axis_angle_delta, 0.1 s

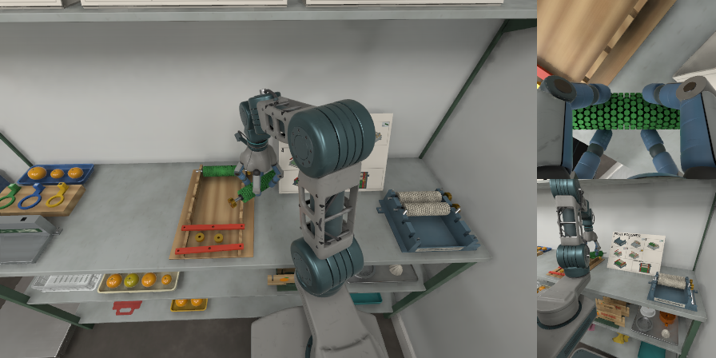R 539 162 148, 1 0 -100, -13 -99 0, 59, tips 0 -38 156, 38 0 157, 0 39 157, -40 0 157. Base. Camera 20 160 719, 68 -4 -73, -5 -100 0

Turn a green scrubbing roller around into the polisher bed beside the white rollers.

position: -1.6 -6.9 0.2; rotation: -0.03 0.03 1.00 16.5; gripper: 4.4; thumb: 0.0 2.4 -1.0; index: -3.7 0.0 -1.8; middle: 0.0 -3.8 -1.8; ring: 3.9 0.0 -1.9
base: 0.0 0.0 0.0
